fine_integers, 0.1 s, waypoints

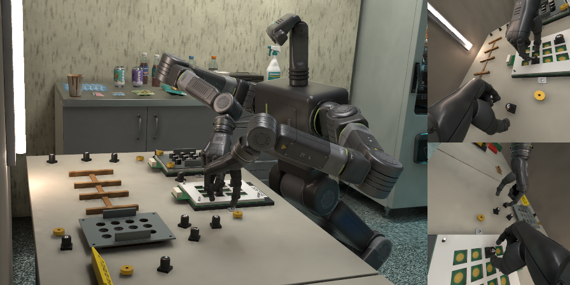R 399 101 64, 0 0 -100, 75 66 0, 14, tips 15 27 124, 16 67 125, 7 45 64, -10 43 56, -22 42 51. L 502 257 80, -1 0 -100, -43 90 0, 30, tips 15 -14 125, 15 -73 126, 7 -44 75, -10 -40 66, -22 -39 60. Base. Camera 1280 1332 568, -55 -80 -25, -83 56 6
39898,10101,6408,12957,28594,-39,1419,1496,2668,12371,1588,6716,12495,690,4457,6391,-1009,4302,5628,-2205,4181,5148,50161,25652,8037,6923,-30586,-1,2988,1505,-1373,12471,1490,-7335,12558,661,-4387,7481,-1007,-4017,6634,-2161,-3922,5987,0,0,0

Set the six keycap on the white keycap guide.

40133,7782,9093,12987,28631,-154,1571,1504,2487,12369,1488,7016,12495,590,4257,7191,-1009,4102,6028,-2205,4081,5448,50640,24589,5091,5555,-30974,59,2065,1505,-2273,12471,1500,-7042,12557,633,-4368,7511,-1009,-4024,6637,-2059,-3842,5989,-22,-67,-4
